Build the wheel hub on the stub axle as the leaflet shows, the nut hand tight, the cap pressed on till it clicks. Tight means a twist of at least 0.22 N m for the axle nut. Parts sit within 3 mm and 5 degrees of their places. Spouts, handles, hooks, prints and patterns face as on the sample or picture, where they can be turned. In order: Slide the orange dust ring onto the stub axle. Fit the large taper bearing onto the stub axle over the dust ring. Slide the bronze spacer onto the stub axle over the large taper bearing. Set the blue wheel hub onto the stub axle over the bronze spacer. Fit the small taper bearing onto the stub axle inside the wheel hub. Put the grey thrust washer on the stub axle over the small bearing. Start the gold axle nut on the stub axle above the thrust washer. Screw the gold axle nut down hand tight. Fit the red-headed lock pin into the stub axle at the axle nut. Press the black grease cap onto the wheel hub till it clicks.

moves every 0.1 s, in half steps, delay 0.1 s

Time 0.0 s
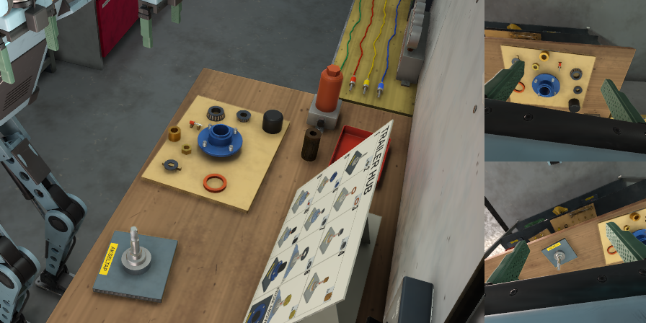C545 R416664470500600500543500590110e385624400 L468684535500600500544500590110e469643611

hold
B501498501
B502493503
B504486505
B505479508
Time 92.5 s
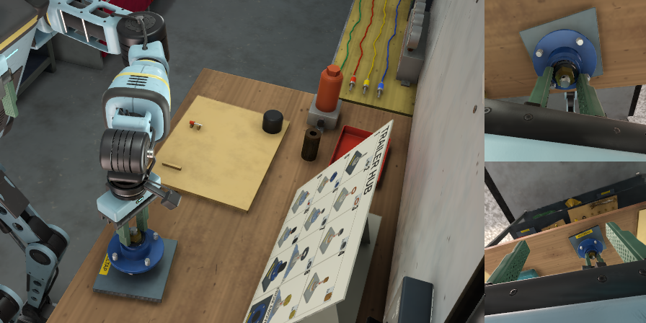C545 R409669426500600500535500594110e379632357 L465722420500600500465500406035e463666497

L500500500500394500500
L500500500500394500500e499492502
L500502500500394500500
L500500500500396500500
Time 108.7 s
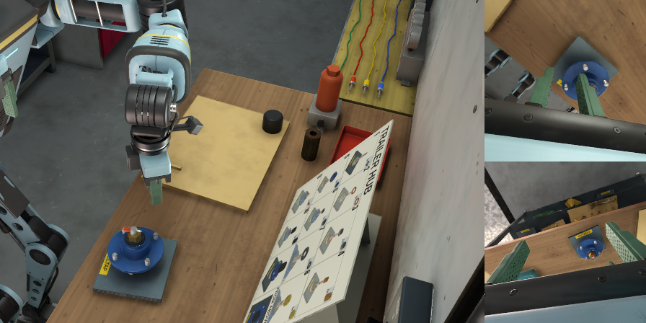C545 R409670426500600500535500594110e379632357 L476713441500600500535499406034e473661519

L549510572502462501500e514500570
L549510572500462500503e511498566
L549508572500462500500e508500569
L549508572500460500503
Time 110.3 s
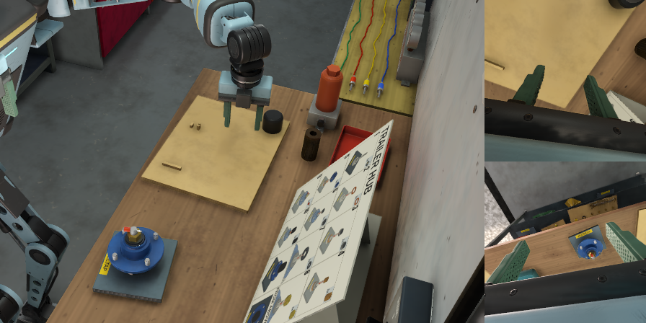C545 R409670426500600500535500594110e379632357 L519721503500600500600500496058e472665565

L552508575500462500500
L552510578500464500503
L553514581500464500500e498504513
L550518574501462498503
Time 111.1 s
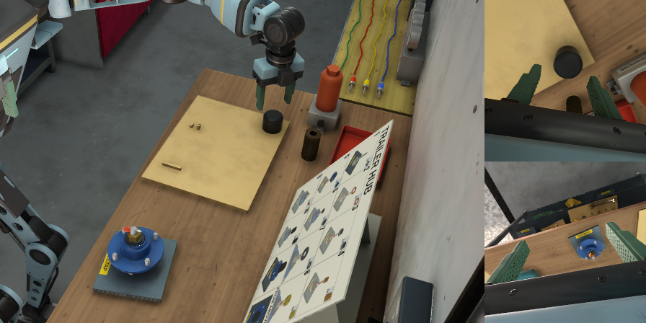C545 R409670426500600500535500594110e379632357 L536727529499600500588501547067e471669570

L502504501501494498500
hold
hold
L498500499500500500500
hold
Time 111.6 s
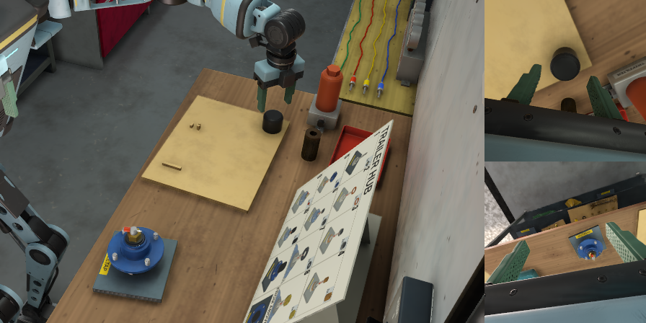C545 R409670426500600500535500594110e379632357 L536728529500600500587500549067e471669570

L500500500
L500502500
L503516499
L504530497
L502542496
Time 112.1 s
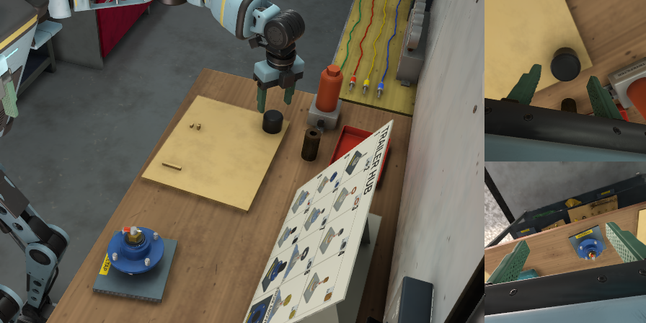C545 R409670426500600500535500594110e379632357 L537731528500600500587500549067e471670569

L501546498
L500542500
L500532500
L500520500
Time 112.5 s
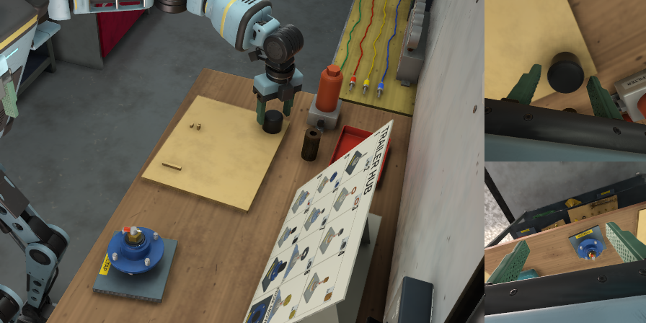C545 R409670426500600500535500594110e379632357 L537740528500600500587500549067e472675568

L500510500e501496498
hold
hold
hold
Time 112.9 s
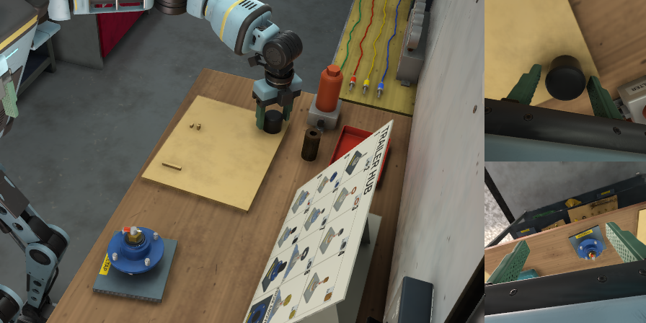C545 R409670426500600500535500594110e379632357 L537741528500600500587500549067e472674568

L500500500500500500474
hold
hold
hold
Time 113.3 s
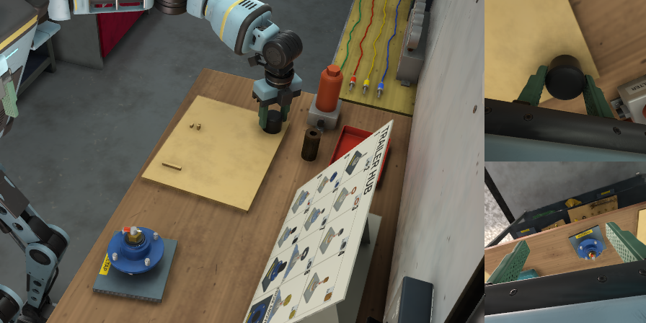C545 R409670426500600500535500594110e379632357 L537741528500600500587500549050e472674568

hold
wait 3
L498482499
L495462493
L480450468
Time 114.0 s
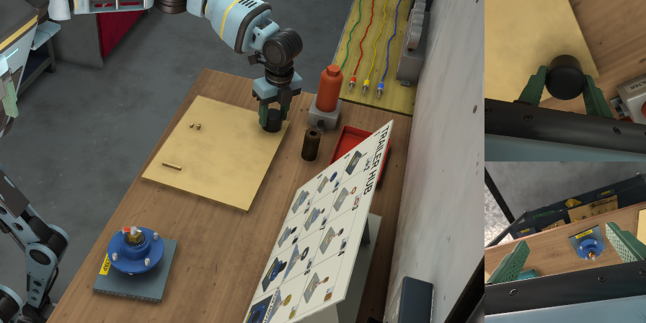C545 R409670426500600500535500594110e379632357 L537737528500600500587500549050e472673569

L463452441
L448460420
L444470411e504478484
L441478408
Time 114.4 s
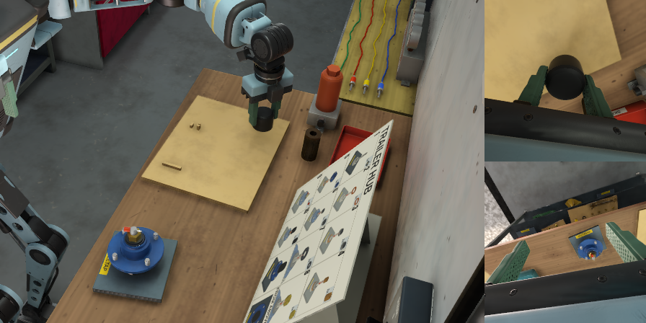C545 R409670426500600500535500594110e379632357 L526728512501600500587499549050e472668567

L442478406
L440480407499500502500
L441478408e510488458
L441480408e509482451
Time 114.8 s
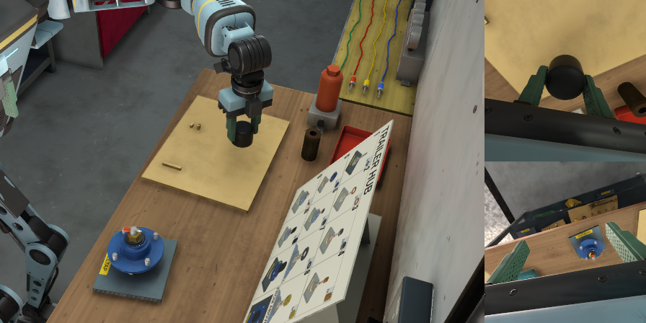C545 R409670426500600500535500594110e379632357 L512723490500600500587500549050e474666559

L441478408e509484442
L441478408e506488443
L441480408e506488436
L441480408e502486434
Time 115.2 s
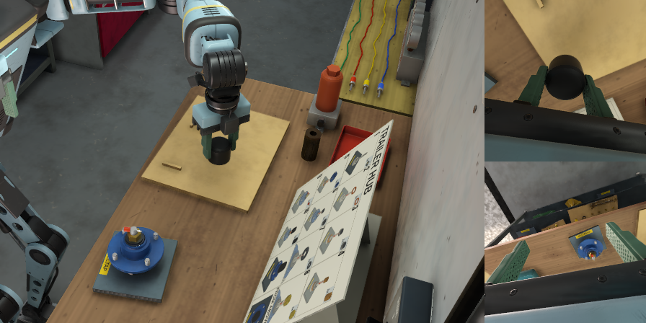C545 R409670426500600500535500594110e379632357 L500720473500600500587500549050e476663546

L441476408e498484428
L441478408e495486421
L441478408e490488421
L441480408498500499500e487490419
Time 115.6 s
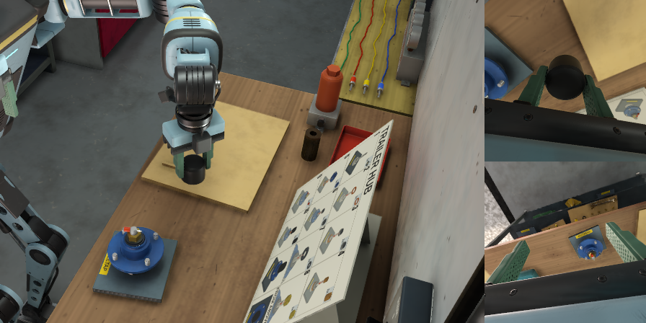C545 R409669426500600500535500594110e379632357 L486714451500600500587500549050e474659529

L441480408e482490417
L441480408e475490416
L441478408e469490410
L443484413e465490415
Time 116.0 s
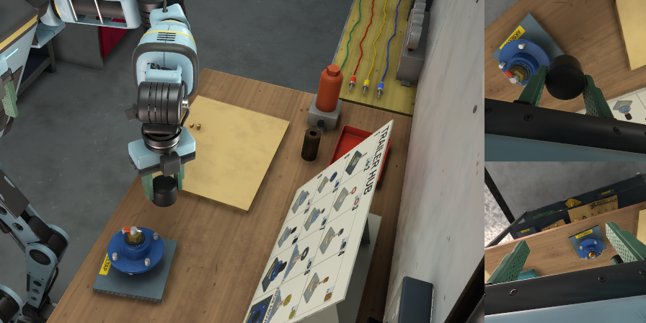C545 R409670426500600500535500594110e379632357 L473710431500600500587500549050e469657510

L448492420
L463500441
L476512463
L490510484
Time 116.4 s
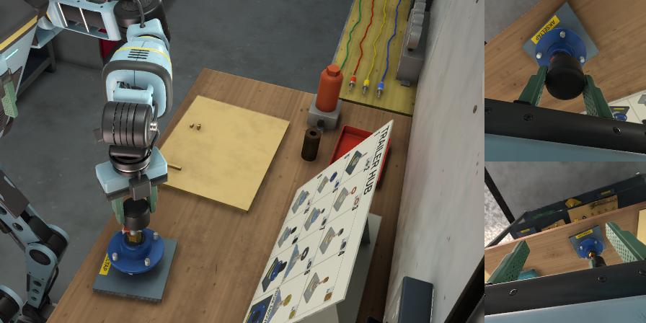C545 R409670426500600500535500594110e379632357 L465711420500600500587500549050e463657497

hold
hold
hold
L500514500
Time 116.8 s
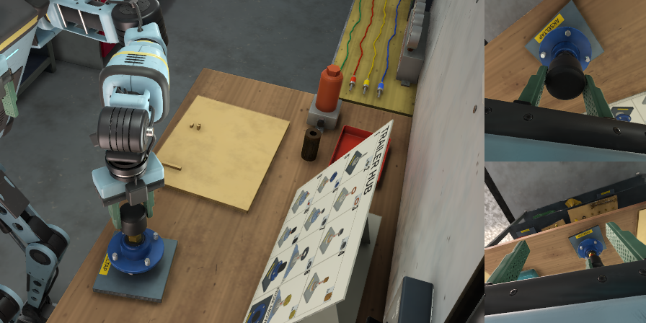C545 R409670426500600500535500594110e379632357 L465711420500600500587500549050e462658497

L502530501
L502538501
L502538501
L500532500
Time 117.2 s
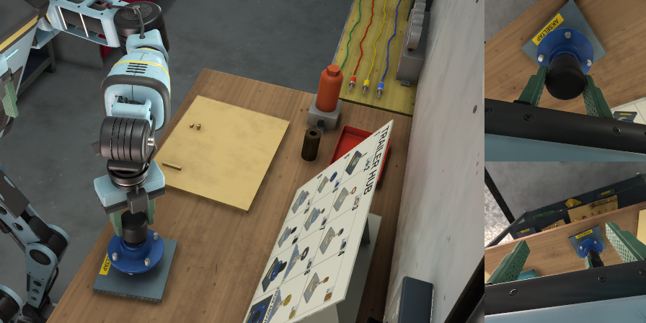C545 R409670426500600500535500594110e379632357 L466718420500600500587500549050e463662497

L498524499
L500518500
L499518502e500502500
L500518500
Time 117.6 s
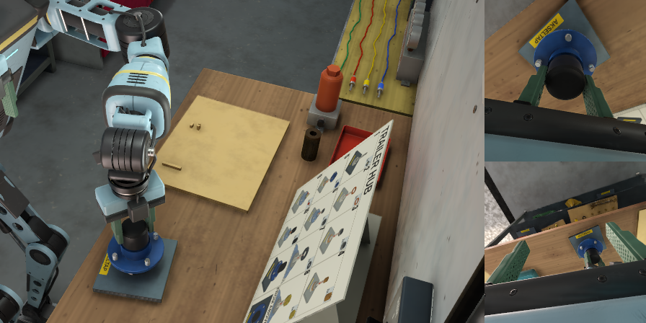C545 R409669426500600500535500594110e379632357 L465722420500600500587500549050e463664497

L500524500
L500530500
L500536500
L500538500
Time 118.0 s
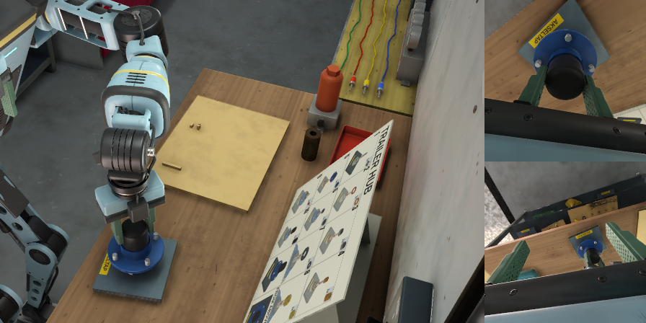C545 R408669426500600500535500594110e379632357 L465722420501600499587500549050e463664497

hold
hold
L500526500
L500516500
L500506500
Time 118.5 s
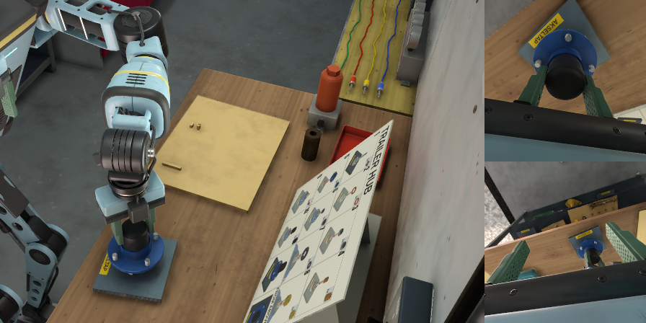C545 R409670426500600500535500594110e379632357 L465722420500600500587500549050e463664497

L500498500
hold
hold
L500496500500500500522
hold
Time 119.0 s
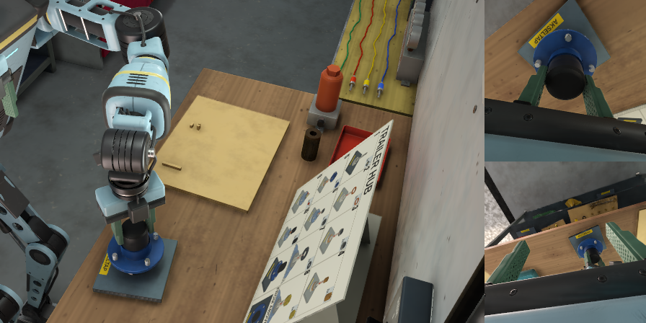C545 R409669426500600500535500594110e379632357 L465722420500600500587500549051e463664497

hold
hold
hold
hold
L498484499
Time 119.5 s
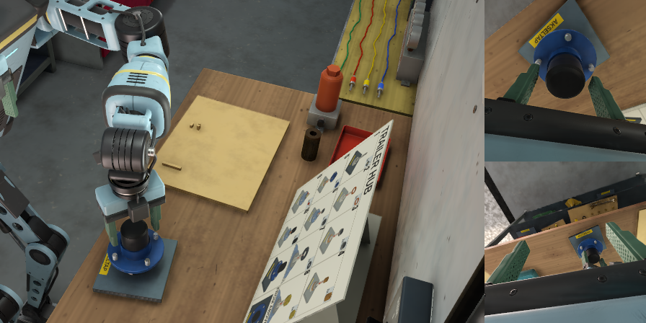C545 R409669426500600500535500594110e379632357 L466721420500600500587500549072e463664497

L500464500
L500436500
L495420502e493454501
L473424504e492450503
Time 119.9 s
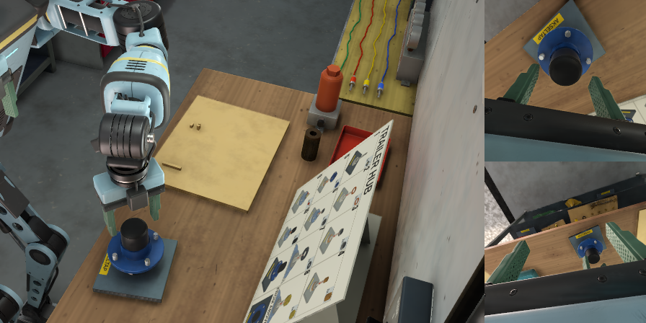C545 R409670426500600500535500594110e379632357 L465709420500600500587500548072e462657497

L454442506
L454466506
L466486505
L483496503
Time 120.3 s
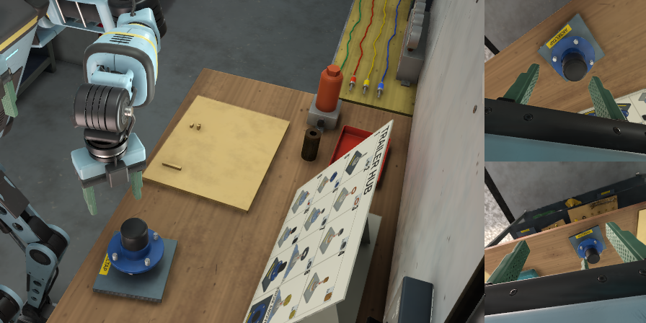C545 R409669426500600500535500594110e379632357 L456701421501600500587500549072e461651498

hold
hold
hold
hold
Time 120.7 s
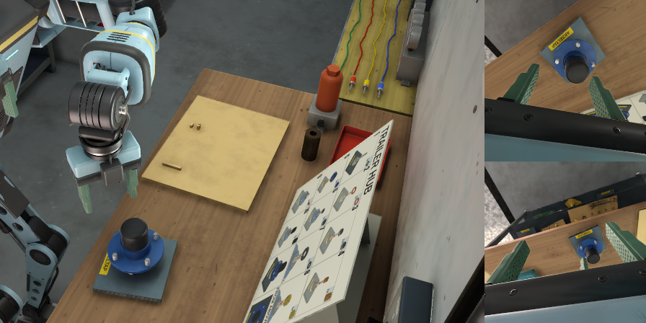C545 R409669426500600500535500594110e379632357 L456701421500600500587500549072e461651498

hold
hold
hold
hold
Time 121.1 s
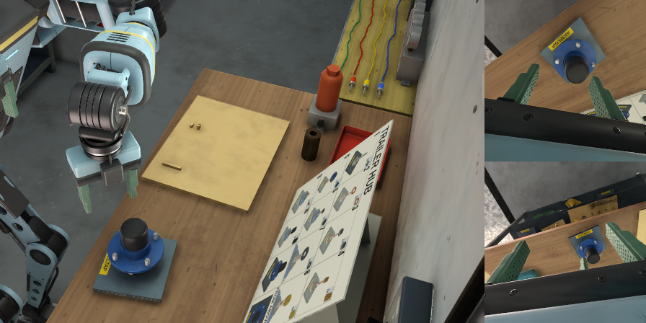C545 R409670426500600500535500594110e379632357 L456701421500600500587500549072e461651498

done
